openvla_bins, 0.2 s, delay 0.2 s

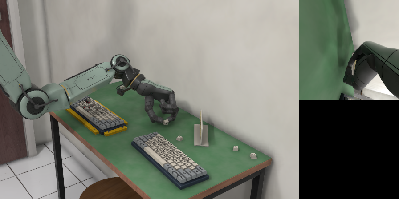R 61 81 1378, 26 90 -34, 93 -14 35, 3, tips 22 39 129, 24 68 132, 8 53 82, -13 50 73. Base. Camera 650, 1 -91 -41

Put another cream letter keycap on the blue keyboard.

128 131 128 126 128 129 2 128 126 129 128 130 129 128 128 128 128 128 128 128 128 128
